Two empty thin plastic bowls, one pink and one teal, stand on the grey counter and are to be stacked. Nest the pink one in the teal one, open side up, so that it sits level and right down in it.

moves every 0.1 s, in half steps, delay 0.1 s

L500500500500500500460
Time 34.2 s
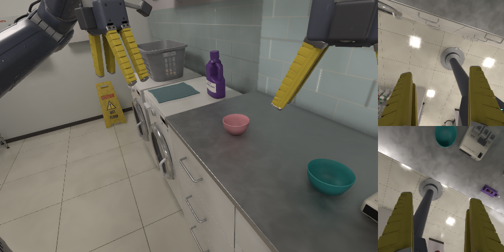C529 R545538311500600500572500430110e576485231 L456530361500600500572500431110e395503413

L508506510500498500460
L523516527498496498460
L540528546497492495500
L553538563497490493460
L561544573497488493460
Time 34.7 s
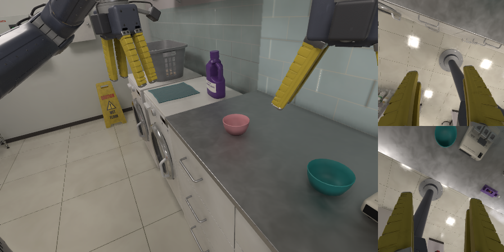C529 R545538311500600500572500430110e576485231 L464535370502600498575497434080e394507414

L566548578497488493460
L566548578498488491472e509542506
L566548578498486491500
L566550578498486491500
L569550576498486491500
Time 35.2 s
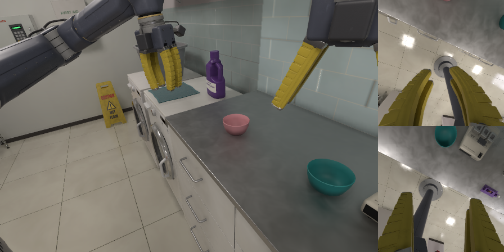C529 R545538311500600500572500430110e576485231 L481548390508600495582490444040e397516415

L567552576498488491500
L567552576498488491500
L567554576498486491500e535544499
L567556574498486491500
L566558572498488491500
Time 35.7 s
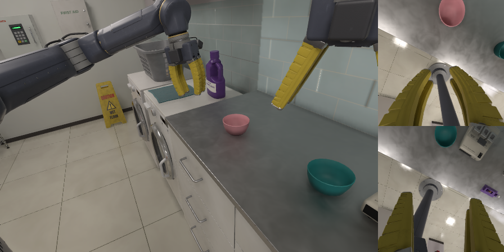C529 R545538311500600500572500430110e576484231 L500564412516598492588482455040e406526415

L566560572500488490500
L566562570500486490500
L564564567498486491500
L561568565498486491500
L560572560498488491500
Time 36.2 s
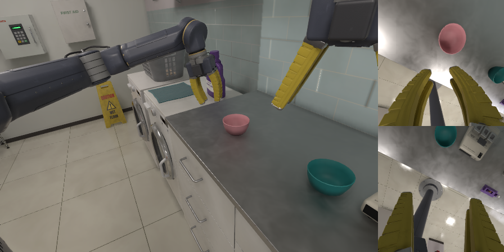C529 R545538311500600500572500430110e576484231 L515579429523597491591476465040e419535412

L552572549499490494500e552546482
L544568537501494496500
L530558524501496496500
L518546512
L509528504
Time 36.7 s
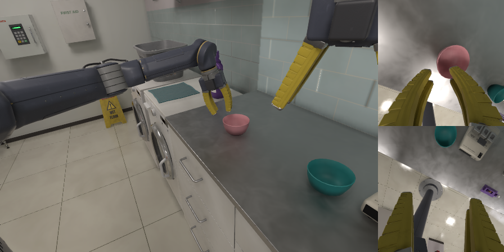C529 R545538311500600500572500430110e576485231 L524595437526596491591472470040e430544408

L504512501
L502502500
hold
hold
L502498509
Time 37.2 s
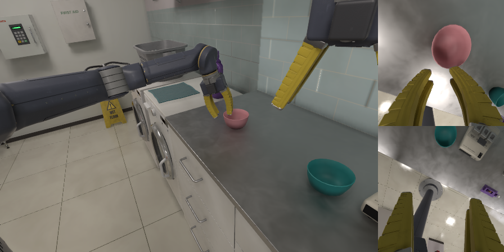C529 R545538311500600500572500430110e576485231 L524597437526596491591472470040e430545408

L504496521
L507496528
L507496528
L504498519
hold
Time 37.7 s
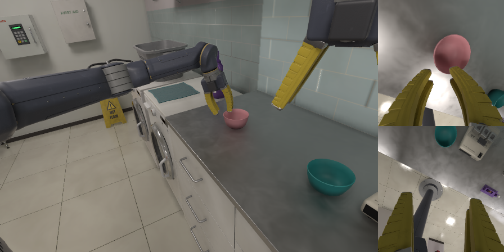C529 R545538311500600500572500430110e576485231 L526596443526596491591472470040e435543406

hold
L499500504
L503500517
L506500530
L508500534
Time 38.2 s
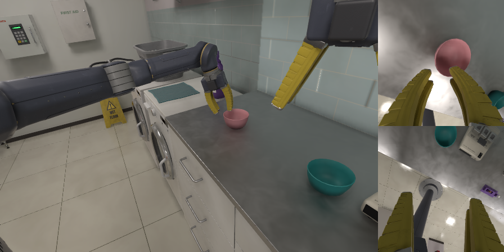C529 R545538311500600500572500430110e576485231 L526596447526596491591472470040e438542405

L505500527
L503500515
hold
hold
L500500502
hold
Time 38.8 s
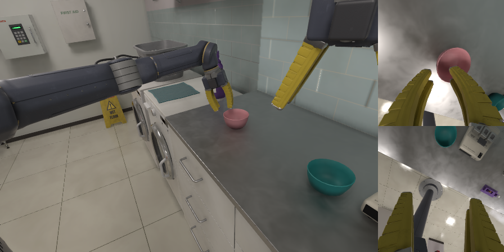C529 R545538311500600500572500430110e576485231 L527596450526596491591472470040e443540403

hold
L502518498
L507536497
L507548497
L507544497500500500460
